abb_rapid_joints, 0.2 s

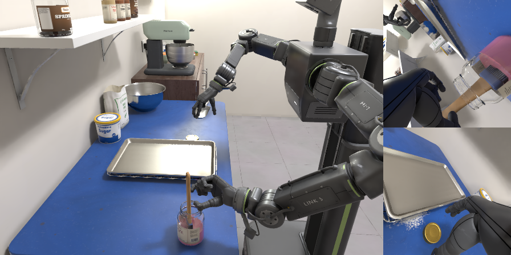R joints 106 61 -123 133 -133 46 -120, 439 -160 131, 3 0 -100, 87 49 2, 80, tips 13 -7 104, 20 84 106, 5 86 105, -8 34 55, -18 33 49. L joints 101 97 -146 111 70 40 -89, 459 414 132, 96 26 -3, -26 96 -1, 25, tips 13 -14 91, 13 -65 92, 5 -37 61, -8 -33 54, -18 -33 49. Torso joints 656. Camera 414 1000 599, 7 -91 -42, -100 -7 0
T_ROB_R: MoveAbsJ [105.8,61.2,-123.5,132.8,-133.2,46.2,-119.6], vmax, fine, tool0;
T_ROB_R: g_MoveTo 79.7;
T_ROB_R: Set_thumb [12.9,-7.2,104.3];
T_ROB_R: Set_index [20.0,84.3,105.9];
T_ROB_R: Set_middle [5.2,85.9,105.4];
T_ROB_R: Set_ring [-8.4,33.9,55.3];
T_ROB_R: Set_little [-18.3,32.6,49.5];
T_ROB_L: MoveAbsJ [100.5,96.7,-145.6,110.7,70.1,40.2,-89.4], vmax, fine, tool0;
T_ROB_L: g_MoveTo 24.7;
T_ROB_L: Set_thumb [13.5,-13.7,90.9];
T_ROB_L: Set_index [13.5,-65.4,91.9];
T_ROB_L: Set_middle [5.3,-36.6,61.5];
T_ROB_L: Set_ring [-8.0,-33.1,54.0];
T_ROB_L: Set_little [-17.6,-32.7,48.6];
Set_torso [655.6];

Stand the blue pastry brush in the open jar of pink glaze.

T_ROB_R: g_MoveTo 79.3;
T_ROB_R: Set_thumb [12.9,-6.5,104.6];
T_ROB_R: Set_index [20.2,85.8,105.4];
T_ROB_R: Set_middle [5.1,85.7,105.4];
T_ROB_R: Set_ring [-8.4,34.0,55.3];
T_ROB_R: Set_little [-18.0,32.7,49.3];
T_ROB_L: g_MoveTo 25.1;
T_ROB_L: Set_thumb [13.4,-13.0,91.3];
T_ROB_L: Set_index [13.4,-65.7,91.8];
T_ROB_L: Set_middle [5.3,-36.6,61.6];
T_ROB_L: Set_ring [-8.0,-33.5,55.1];
T_ROB_L: Set_little [-17.7,-32.9,50.3];
